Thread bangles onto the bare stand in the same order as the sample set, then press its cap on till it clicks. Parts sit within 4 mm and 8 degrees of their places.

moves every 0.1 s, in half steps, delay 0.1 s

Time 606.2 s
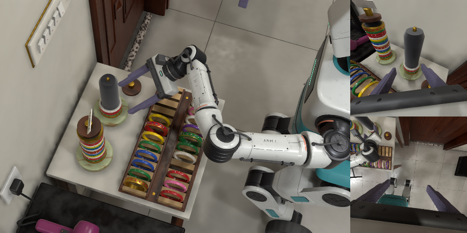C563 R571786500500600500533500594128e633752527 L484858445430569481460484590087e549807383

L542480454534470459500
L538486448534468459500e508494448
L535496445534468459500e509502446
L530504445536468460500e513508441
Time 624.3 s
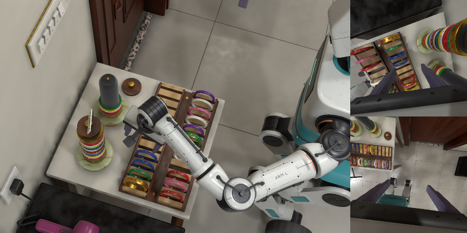C563 R571786500500600500533500594128e633752527 L497858406496598519410488543087e558814351

L516518474521478471500
L510512484516484480500
L505506491511490487500
L503504497505496491500
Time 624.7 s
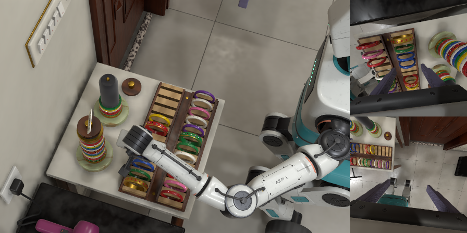C563 R571786500500600500533500594128e633752527 L499861402509594532405499530087e559817349

L501502498501498496500
hold
L500500500
hold
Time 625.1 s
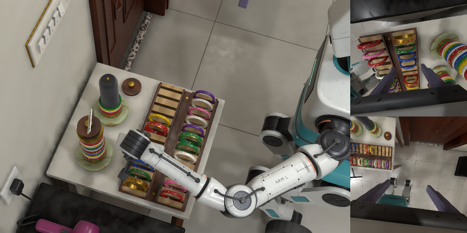C563 R571786500500600500533500594128e633752527 L499861401510594533404500529087e559817349

hold
L500520500
L500538500
L501548498
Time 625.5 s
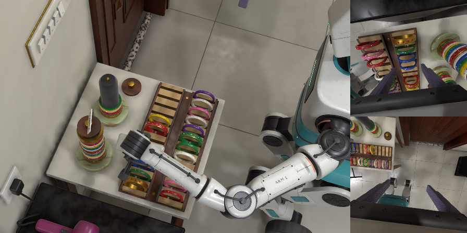C563 R571786500500600500533500594128e633752527 L499865401510594533404500529087e559818349

L500546500
L500538500
L500524500500500500474
L500510500
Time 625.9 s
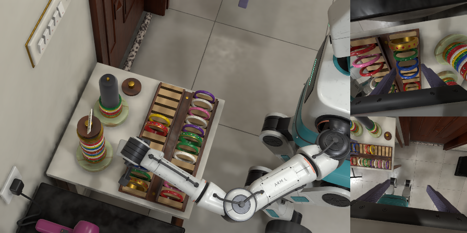C563 R571786500500600500533500594128e633752527 L499873401510594533404500529087e560822348

hold
hold
hold
hold
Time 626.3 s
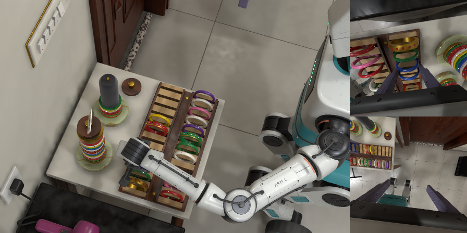C563 R571786500500600500533500594128e633752527 L499874401510594533404500529070e560822348

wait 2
L500480500
L499460502499502502500e497476501
L498450506493508508500
L497448508485514518500
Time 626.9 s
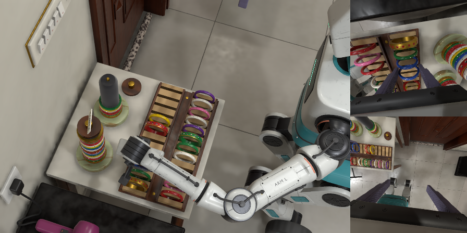C563 R571786500500600500533500594128e633752527 L499868402509594532405499530070e559818348

L493444512480518527500
L488440515476522532500
L482438519473526535500
L478436526469528538500
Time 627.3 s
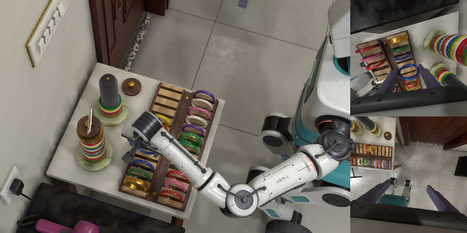C563 R571786500500600500533500594128e633752527 L497856404492598516412486546070e558812350

L473432533469528538500
L469432538469528538500
L462432546471530540500
L458434553470530542500e488464545
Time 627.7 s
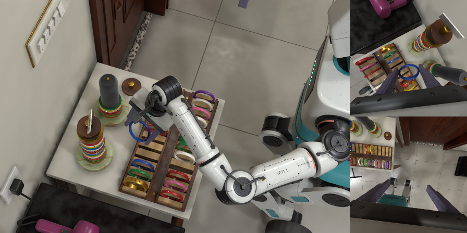C563 R571786500500600500533500594128e633752527 L491841412466594498430476568070e555804359

L453438560470528542500e489466547
L449444565470528542500e491472548
L448454568469530544500
L449462571469532544500
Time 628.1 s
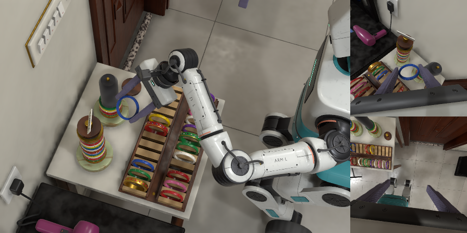C563 R571786500500600500533500594128e633752527 L480828425437576488455476586070e553798369

L451474572469532544500
L456486569470530542500
L466502558471526539500
L477512545474524531500
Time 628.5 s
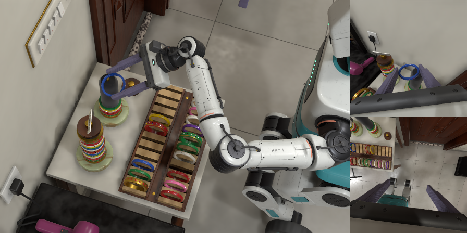C563 R571786500500600500533500594128e633752526 L470823440414550490482488598070e551799377

L486512527482518521500
L493508514489510513500
L496506505495506507500
L499504504497504503500
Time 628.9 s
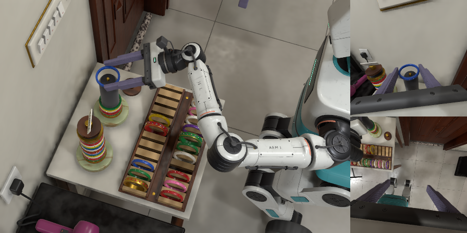C563 R571786500500600500533500594128e633752527 L468825446407535495494499600070e551802377

hold
hold
hold
L501514498
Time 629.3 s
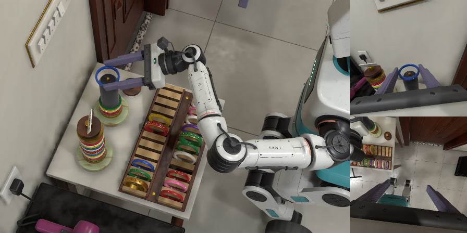C563 R571786500500600500533500594128e633752527 L468826446406534496495500600070e551802377

L500530500
L500546500
L500560500
L500574500e495530502
